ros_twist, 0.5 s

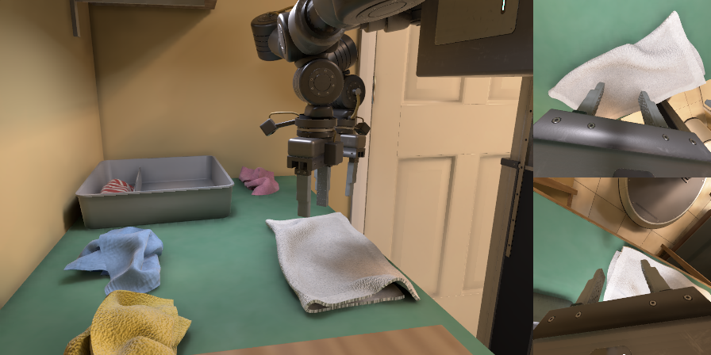R 334 -122 76, 7 7 -99, -69 73 0, 64. L 429 46 94, 0 0 -100, -68 -73 0, 61. Base. Camera 617 674 301, -16 -96 -24, -99 16 0

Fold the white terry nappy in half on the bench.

right_twist: {linear: {x: 0.000, y: 0.001, z: -0.020}, angular: {x: 0.00, y: 0.00, z: -0.06}}
right_gripper: {position: 0.064}
left_twist: {linear: {x: 0.052, y: -0.147, z: -0.038}, angular: {x: 0.00, y: -0.01, z: 0.27}}
left_gripper: {position: 0.064}
cmd_vel: {linear: {x: 0.000, y: 0.000}, angular: {z: 0.000}}
